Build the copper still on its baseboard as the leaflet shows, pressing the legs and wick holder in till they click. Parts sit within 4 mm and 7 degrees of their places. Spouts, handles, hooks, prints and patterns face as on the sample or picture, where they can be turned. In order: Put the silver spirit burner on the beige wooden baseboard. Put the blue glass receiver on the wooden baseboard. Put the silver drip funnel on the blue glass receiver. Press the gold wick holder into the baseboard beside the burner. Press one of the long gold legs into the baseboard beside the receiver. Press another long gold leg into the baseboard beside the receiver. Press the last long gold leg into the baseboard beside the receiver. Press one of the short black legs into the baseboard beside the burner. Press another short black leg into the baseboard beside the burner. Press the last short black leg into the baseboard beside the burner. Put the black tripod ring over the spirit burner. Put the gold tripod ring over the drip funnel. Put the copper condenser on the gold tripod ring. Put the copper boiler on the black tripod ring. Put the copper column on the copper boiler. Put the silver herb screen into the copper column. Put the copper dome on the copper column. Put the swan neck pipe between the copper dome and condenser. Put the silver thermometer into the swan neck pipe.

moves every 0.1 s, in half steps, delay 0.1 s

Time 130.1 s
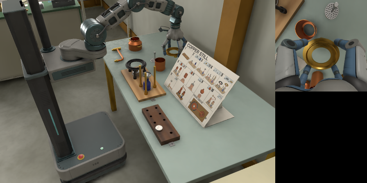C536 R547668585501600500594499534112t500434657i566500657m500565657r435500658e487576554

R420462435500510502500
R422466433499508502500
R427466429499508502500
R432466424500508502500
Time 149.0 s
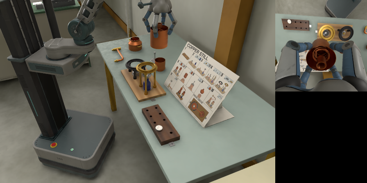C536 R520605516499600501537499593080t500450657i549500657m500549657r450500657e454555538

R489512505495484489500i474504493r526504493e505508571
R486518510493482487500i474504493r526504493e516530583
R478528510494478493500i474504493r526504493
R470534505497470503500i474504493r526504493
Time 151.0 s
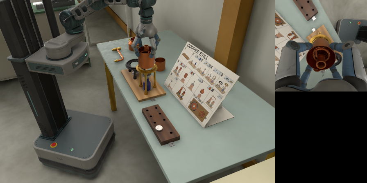C536 R504635521498600501450498586080t500450657i549500657m500549657r450500657e446577560

R499508502500504498500i474504493r526504493
R499512504499504496500i474504493r526504493
R500512502i474504493r526504493
R500510500i474504493r526505493
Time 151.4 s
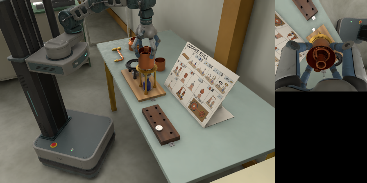C536 R504637522499600501451499587080t500450657i549500657m500549657r450500657e445582561

R500510498i474505493r526505493
R498506500i474505493r526505493
Ri474505493r526505493
Ri474505493r526505493
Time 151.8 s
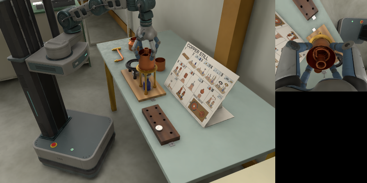C536 R504639522500600501451499587080t500450657i549500657m500549657r450500657e445584561

Ri474505493r526505493
Ri474505493r526505493
R500494502i474505493r526505493
R500480502i474505493r526505493
R500468500i474505493r526505493
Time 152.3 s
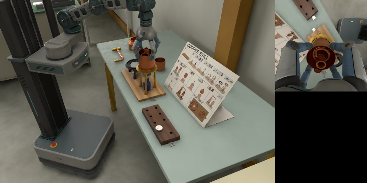C536 R504638522499600501451499587080t500450657i549500657m500549657r450500657e445582561

R500466500i474505493r526505493
R500476498i474505493r526505493
Ri474505493r526505493
Ri474505493r526505493
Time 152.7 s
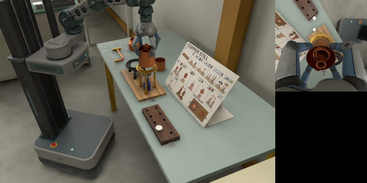C536 R504634522499600501451499587080t500450657i549500657m500549657r450500657e445578561

Ri474505493r526505493
Ri474505493r526505493
R500502500i474505493r526505493
R500512500i474505493r526505493
R500518500i474505493r526505493
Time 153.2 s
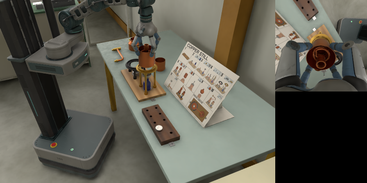C536 R504635522499600501451499587080t500450657i549500657m500549657r450500657e445580560

R498514500i474505493r526505493
R498512500i474505493r526505493
R500510500i474505493r526505493
R500508500i474505493r526505493
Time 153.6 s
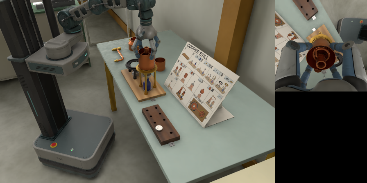C536 R504639522499600501451499587080t500450657i549500657m500549657r450500657e445583561

Ri474505493r526505493
Rt500514497i474505493r526505493
Ri474505493r526505493
Ri474505493r526505493
R498502500t500507499i487503497m500486497r513503497
Rt500501500i501500500m500501500r501500500
Rt500498500i502500500m500502500r498500500
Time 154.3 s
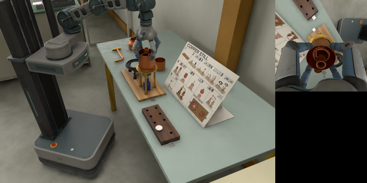C536 R504639522500600501451499587081t500450657i549500657m500549657r450500657e445584561

Rt500496500i504500500m500504500r496500500
Rt500491500i509500500m500509500r491500500
R500500500t500490500i510500500m500510500r490500500
Rt500494500i507500500m500507500r494500500
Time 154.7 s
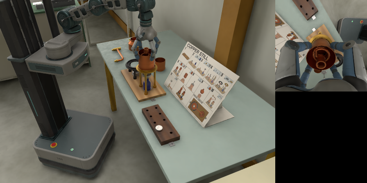C536 R504639522499600501451499587093t500444657i555500657m500555657r444500657e445584561

Rt500499500i502500500m500503500
hold
hold
R500470500
R500438500
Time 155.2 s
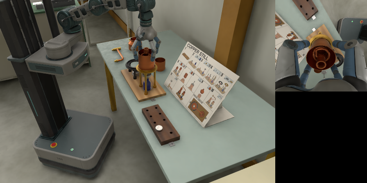C536 R504639522499600501451499587101t500440657i560500657m500560657r440500657e445582561

R500420500
R500420500
R500430500
R500448498
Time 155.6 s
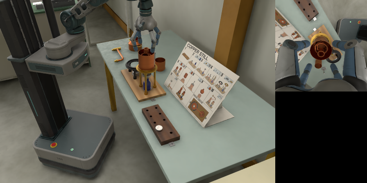C536 R504623522500600501451499587101t500440657i560500657m500560657r440500657e444568560

R500472498
R502490500
Re504510499
hold
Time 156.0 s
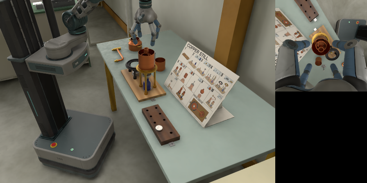C536 R504617522499600501451499587101t500440657i560500657m500560657r440500657e445568559

hold
hold
hold
R503498503
R508494508
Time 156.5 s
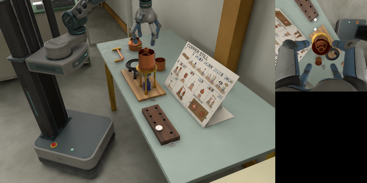C536 R504617522499600501451499587101t500440657i560500657m500560657r440500657e445569559

R513492513500498500500e511488502
R518490514500496502500e511484502
R521486518500496502500e515486501
R522484521500496502500e516482500
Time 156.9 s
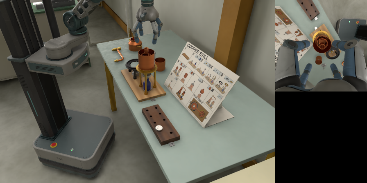C536 R507615525499600501450499586101t500440657i560500657m500560657r440500657e448566559

R523482525500496502500e516478500
R525480525500494502500e516476498
R523478525499494502500e512480497
R521478526499494502500e511480495
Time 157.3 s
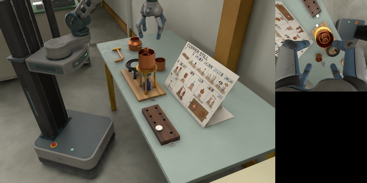C536 R512611530497600501447498584101t500440657i560500657m500560657r440500657e451562559

R517478527500492502500e507474494
R512478526500492502500e504472491
R510480522500492502500e501474487
R509484518500494500500e498474482
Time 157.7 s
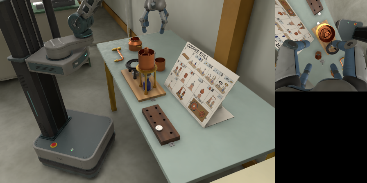C536 R516607536495600499442498582101t500440657i560500657m500560657r440500657e452557557

R507492513500496500500e494476477
R504498507502496500500e491480473
R500504502e487482470
R499510494501502498500e483484465
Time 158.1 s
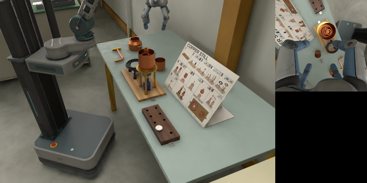C536 R517605538495600499439497579101t500440657i560500657m500560657r440500657e451553551

R498516484501504496500e482486459
R496522474503506495500e480488453
R490524469503508497500e474488453
R486524468501508498500e470490454
